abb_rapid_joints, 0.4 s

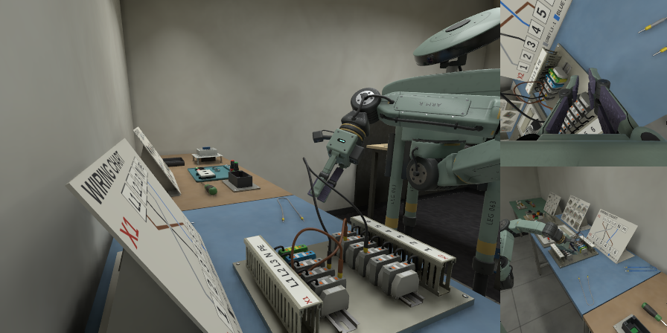R joints -53 110 61 131 91 83 -9, 654 -143 130, 58 -17 -79, -80 -29 -53, 16. Torso joints 555. Base. Camera 1168 170 307, -67 -72 -19, -73 69 -2
MoveAbsJ [-53.5,109.6,61.0,130.9,90.9,83.0,-8.7], vmax, fine, tool0;
g_MoveTo 16.3;
Set_torso [555.0];
Set_base [0.0,0.0,0.0];

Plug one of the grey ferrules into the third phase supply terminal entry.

MoveAbsJ [-38.9,112.1,67.2,122.3,85.1,87.4,13.2], vmax, fine, tool0;
Set_torso [556.2];
